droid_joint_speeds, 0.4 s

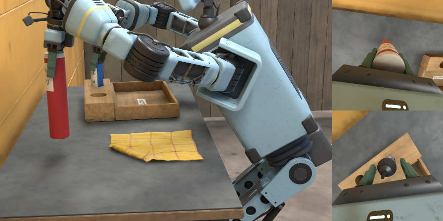R joints 141 32 -93 99 -92 89 -107, 576 -143 146, 33 -4 -94, -13 -99 -1, 68. L joints 146 56 -84 82 95 -109 31, 552 408 246, 17 1 -98, 8 -100 0, 58. Torso joints 332. Base. Camera 26 1894 572, 13 -95 -28, -99 -13 -1

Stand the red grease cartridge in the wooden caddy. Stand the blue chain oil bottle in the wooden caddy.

[0.20, -0.02, 0.15, -0.02, 0.21, 0.23, 0.00, 0.38, -0.01, -0.21, 0.09, 0.12, 0.09, -0.03, 0.29, 0.57, 0.000, 0.000, 0.000, 0.000]
